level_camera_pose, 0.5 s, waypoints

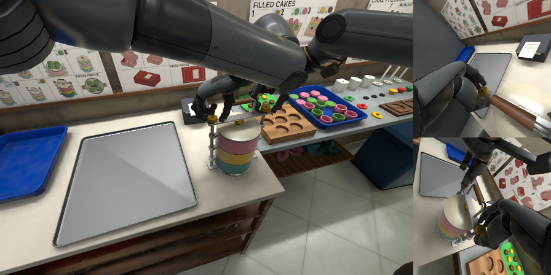R 173 288 436, 0 100 1, -90 -1 44, 30, tips 16 23 124, 26 70 124, 6 70 125, -13 40 66. L 19 288 389, 0 100 -1, 96 0 -29, 30, tips 16 -24 123, 26 -70 125, 6 -70 124, -13 -40 67. Base. Head -7 43. Camera 511, 0 69 73, 100 0 0
R543572359500600501410499544030t500500500i500500500m500500500r500500500 L505572347500600499596500471030t500500500i500500500m500500500r500500500 B500500500 E500500

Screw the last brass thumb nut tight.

R543572359500600501410500544019t501505500i500495500m500495500r500500499 L505572347500600498596500471021t500496501i499506500m500505501
